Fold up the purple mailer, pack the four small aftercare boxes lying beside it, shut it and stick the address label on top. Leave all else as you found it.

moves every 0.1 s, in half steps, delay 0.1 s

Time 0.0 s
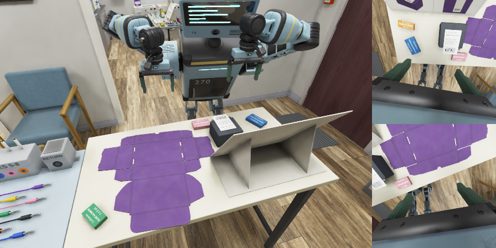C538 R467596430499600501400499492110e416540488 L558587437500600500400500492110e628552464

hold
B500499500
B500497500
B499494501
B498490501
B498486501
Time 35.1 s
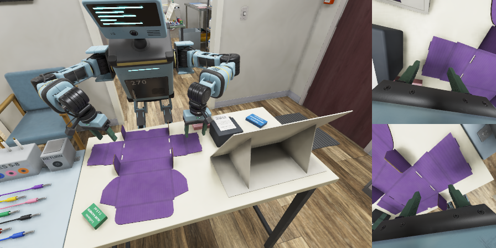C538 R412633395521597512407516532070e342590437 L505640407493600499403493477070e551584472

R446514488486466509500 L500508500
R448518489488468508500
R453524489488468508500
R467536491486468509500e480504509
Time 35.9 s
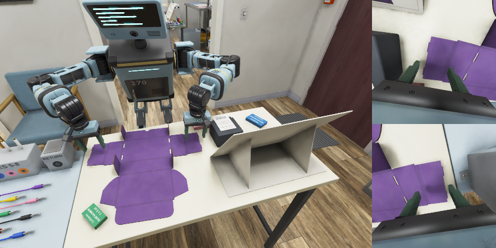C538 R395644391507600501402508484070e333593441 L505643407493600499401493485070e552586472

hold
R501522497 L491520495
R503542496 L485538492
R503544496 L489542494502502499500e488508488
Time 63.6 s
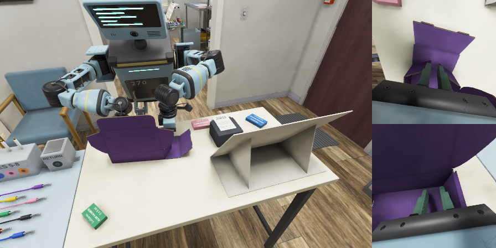C538 R428647383503569428402490486029e351598434 L478638400500600500508500400015e528576459

L481508491
L483510492
L490514493
hold
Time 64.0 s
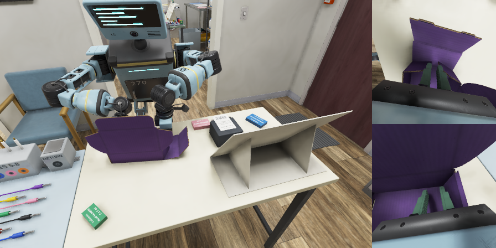C538 R428647383503569428402490486029e350598434 L475638399500600500508500400014e525576458

L496516497
hold
hold
hold
R496512497 L495514498
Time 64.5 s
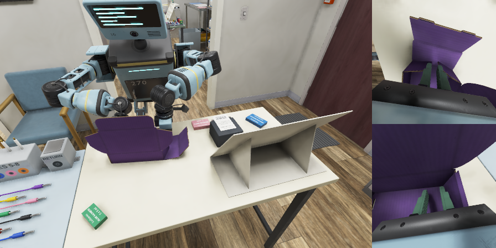C538 R428647383503569428402490486029e350598434 L475638399500600500508500400014e524577458

R496518497 L492512497
R496518497 L486510498
L480508496
L478510495
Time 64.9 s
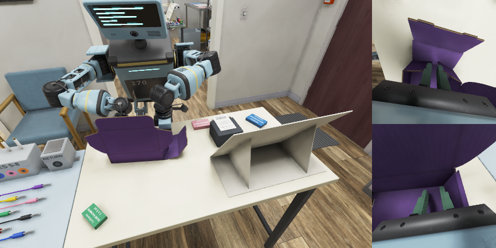C538 R428647383503569428402489486029e351599434 L474638399500600500508500400014e523577458

L479512497e482496495
L483516497e487502495
L488518497e491508495
L495520498e496510495
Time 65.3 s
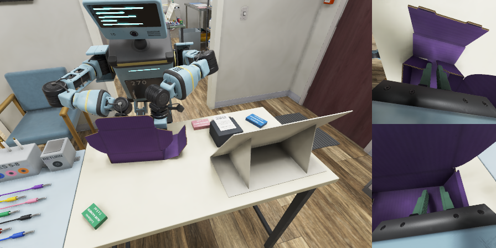C538 R428648383503569428402489486029e351599434 L470637399500600500508500400014e520576457

L496522497e497504499
Le496506497
hold
L501520497
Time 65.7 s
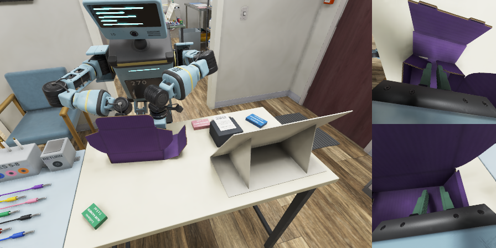C538 R428648383503570428402489486029e351599434 L469638399500600499508499400014e520576456

hold
hold
R500500500499512489485 L500516496
R502486504499520483471
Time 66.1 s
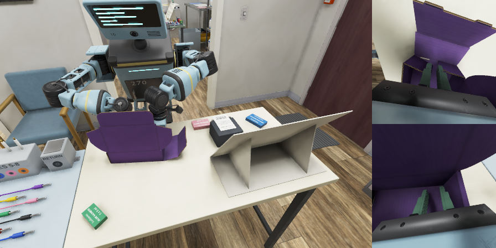C538 R428648383502570428402489486029e351599434 L469639399500600500508500400014e520576456

R504480503500510480500 L499514498
R504476500500494480500 L500514500
R509470500500484480500
R513464500501482482500e469488510
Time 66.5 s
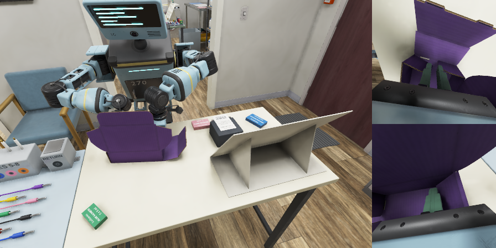C538 R429643384508569428400502491000e348599435 L469639398500600499508499400015e520576456

R511456499506484484500e469480510
R499452498509486487500e466476512
R475448498517490490500
R452448500526492494500
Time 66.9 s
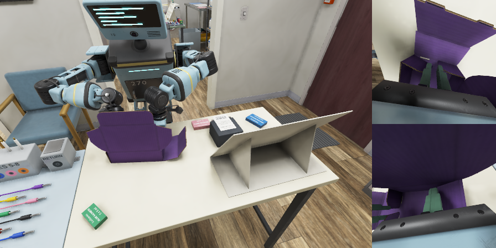C538 R430634385525570433403514479000e341596437 L469639398500600499508499400015e520577456

R437456498530496497500
R431470499531498501500
R434478500529500502500
R443486500528500503500e476482515
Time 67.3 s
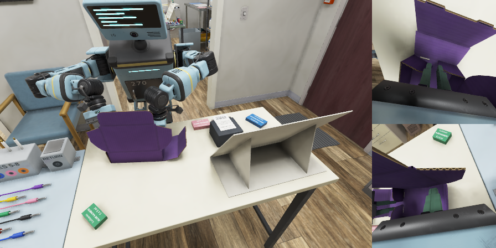C538 R417625385529582450404521480000e331590442 L469639398500600499508499400015e520577456

R465494501519500502500
R486498498509500500500
hold
hold
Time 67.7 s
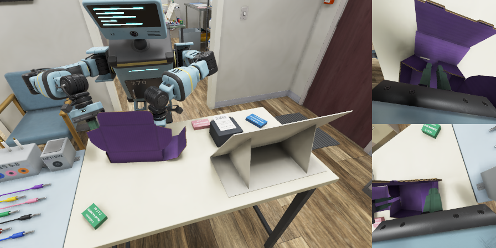C538 R409622385528588462404523483000e328588444 L469639398500600499508499400015e520576456

hold
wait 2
R501502497
hold
R501504497
